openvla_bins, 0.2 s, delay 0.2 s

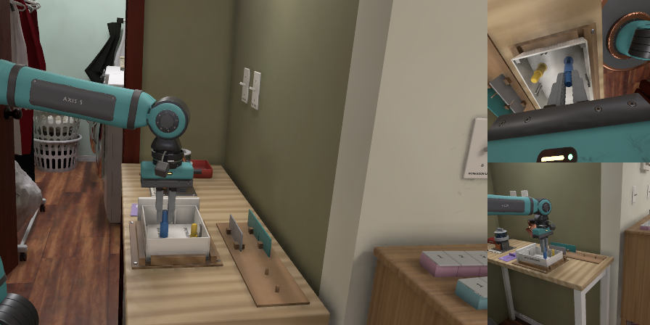R -178 120 1114, -9 96 25, -97 -2 -25, 12. Camera 500, 9 -96 -25

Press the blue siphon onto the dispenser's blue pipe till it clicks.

127 138 131 128 128 128 1
